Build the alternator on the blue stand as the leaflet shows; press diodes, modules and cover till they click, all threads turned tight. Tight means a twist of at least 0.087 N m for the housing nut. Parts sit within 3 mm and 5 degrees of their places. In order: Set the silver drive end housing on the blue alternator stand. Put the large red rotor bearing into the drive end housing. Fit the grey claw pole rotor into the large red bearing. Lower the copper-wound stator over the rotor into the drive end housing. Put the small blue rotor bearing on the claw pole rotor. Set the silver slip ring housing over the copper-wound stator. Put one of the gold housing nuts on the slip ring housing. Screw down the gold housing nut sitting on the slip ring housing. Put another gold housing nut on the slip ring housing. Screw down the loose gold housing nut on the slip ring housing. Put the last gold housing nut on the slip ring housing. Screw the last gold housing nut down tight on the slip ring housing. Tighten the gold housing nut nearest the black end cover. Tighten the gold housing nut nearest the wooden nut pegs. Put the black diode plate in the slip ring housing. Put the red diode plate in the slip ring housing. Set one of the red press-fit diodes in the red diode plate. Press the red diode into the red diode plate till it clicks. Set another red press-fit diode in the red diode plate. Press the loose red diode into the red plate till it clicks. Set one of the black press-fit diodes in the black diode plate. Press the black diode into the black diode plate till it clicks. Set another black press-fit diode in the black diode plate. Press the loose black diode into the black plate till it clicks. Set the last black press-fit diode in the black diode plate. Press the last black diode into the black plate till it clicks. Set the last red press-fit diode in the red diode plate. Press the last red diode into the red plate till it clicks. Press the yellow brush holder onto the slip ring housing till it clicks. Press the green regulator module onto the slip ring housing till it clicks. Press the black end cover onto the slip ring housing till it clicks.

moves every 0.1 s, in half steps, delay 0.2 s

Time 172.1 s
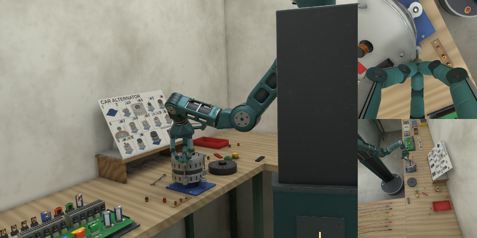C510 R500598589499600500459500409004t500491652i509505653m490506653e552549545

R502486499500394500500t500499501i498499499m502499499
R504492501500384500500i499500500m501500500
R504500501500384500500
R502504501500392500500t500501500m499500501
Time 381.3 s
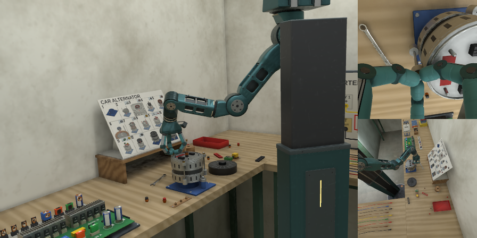C510 R489602620504599487528487405004t500494631i510506637m489506636e557550612

R498496492502498501500t500502498i495497496m506496496
R498494492502464501500t500499500i501500500m501500500
R498490492503426503500t500498500i502501500m499501500
R495490497511406509500t500498500i502501499m498501500
R493494504517404518500t500497500i502501499m496502500
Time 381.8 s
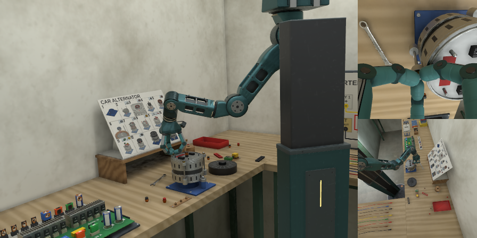C510 R488601620506599489546487412004t500493632i511506637m490506637e559552612

R495504505512412515500t500494502i503502499m496502500
R497508505504428507500t500493503
R497512503501458502500t500494504i502501500
R498514501t500496503
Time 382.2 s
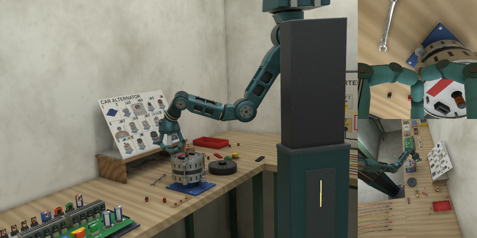C510 R487601620500600500592500460012t500489633i513508636m486508636e568558613

R502510499
R504506499
hold
Rm498501502
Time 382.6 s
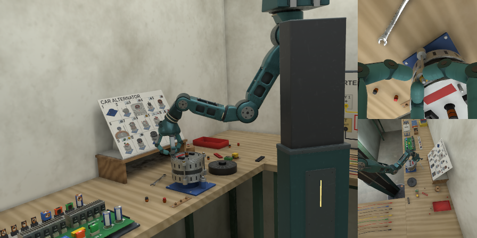C510 R486602620499600500596500472017t500484636i515508636m486508635e568558614

R502506499t500503500i498499500m501500501
Rt500505500i496498500m503498501
hold
Rt500504500i501500500m503498501
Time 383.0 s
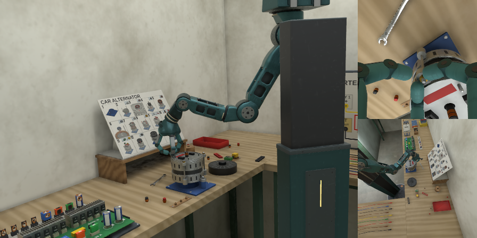C510 R486602620499600499596500471015t500485636i514508636m487508635e568558614

Rt500504500m504498500
Rt500504500m504498500
Rt500504500m504498500
Rt500504500m499500500
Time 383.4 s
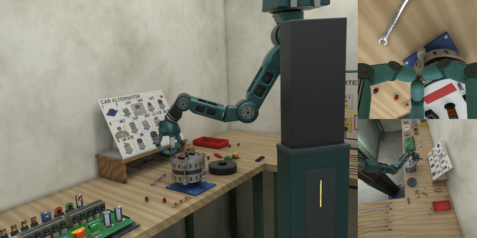C510 R486602620499600500596500471009t500490636i514508636m490506636e568558614

Rt500501498i496498497m503498497
Rt500508493i486492490m513493489
Rt500515486i477487479m522487478
Rt500519482i472484470m527484469
